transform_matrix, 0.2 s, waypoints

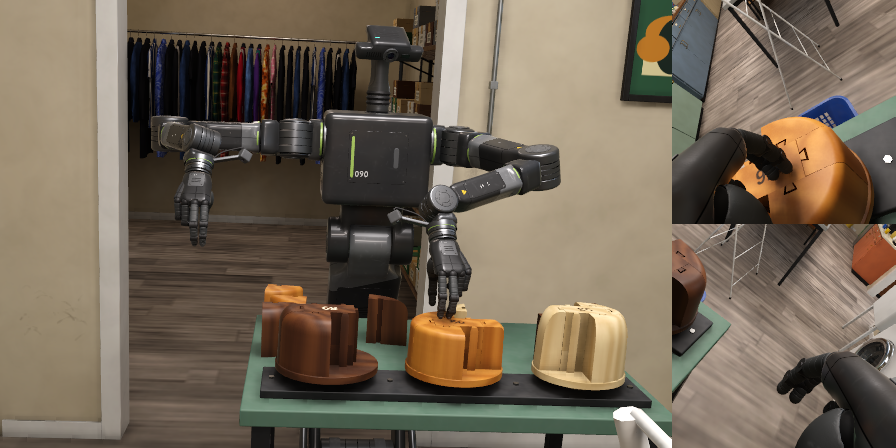R 419 -419 263, 0 0 -100, 100 0 0, 70, tips 15 4 125, 24 89 126, 7 89 125, -9 40 66, -22 39 60. L 556 90 162, 0 -2 -100, -99 -15 0, 65, tips 15 -7 125, 24 -85 126, 7 -88 125, -10 -41 60, -22 -40 54. Base. Camera 2022 -219 623, -98 6 -20, 5 100 5
right matrix: 0.004 1.000 -0.005 0.419 1.000 -0.004 -0.001 -0.419 -0.001 -0.005 -1.000 0.263; gripper: 0.070; thumb: 0.015 0.004 0.125; index: 0.024 0.089 0.126; middle: 0.007 0.089 0.125; ring: -0.009 0.040 0.066; little: -0.022 0.039 0.060
left matrix: 0.150 -0.989 0.000 0.556 -0.988 -0.150 -0.021 0.090 0.021 0.003 -1.000 0.162; gripper: 0.065; thumb: 0.015 -0.007 0.125; index: 0.024 -0.085 0.126; middle: 0.007 -0.088 0.125; ring: -0.010 -0.041 0.060; little: -0.022 -0.040 0.054
base: 0.000 0.000 0.000

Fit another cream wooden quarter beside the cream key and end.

right matrix: 0.004 1.000 -0.004 0.419 1.000 -0.004 -0.001 -0.419 -0.001 -0.004 -1.000 0.263; ring: -0.010 0.039 0.065
left matrix: 0.150 -0.989 0.000 0.555 -0.988 -0.150 -0.021 0.090 0.021 0.003 -1.000 0.164; gripper: 0.064; thumb: 0.015 -0.008 0.125; index: 0.024 -0.086 0.125; middle: 0.007 -0.087 0.126; ring: -0.010 -0.041 0.063; little: -0.022 -0.040 0.057
